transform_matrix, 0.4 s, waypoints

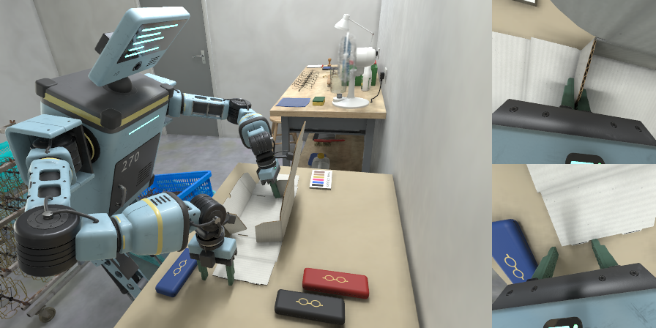R 472 -273 832, 0 0 -100, 100 -2 0, 64. L 552 141 837, 25 0 -97, -1 -100 0, 2. Base. Camera 756 -799 1452, -29 85 -45, 96 28 -8
right matrix: 0.022 1.000 0.000 0.472 1.000 -0.022 -0.001 -0.273 -0.001 0.000 -1.000 0.832; gripper: 0.064
left matrix: 0.968 -0.011 0.252 0.552 -0.010 -1.000 -0.002 0.141 0.252 0.000 -0.968 0.837; gripper: 0.002
base: 0.000 0.000 0.000

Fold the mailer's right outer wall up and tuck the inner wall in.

right matrix: 0.016 1.000 -0.006 0.473 0.997 -0.015 0.078 -0.266 0.078 -0.007 -0.997 0.844
left matrix: 0.969 -0.006 0.246 0.550 -0.007 -1.000 0.003 0.143 0.246 -0.005 -0.969 0.816; gripper: 0.000
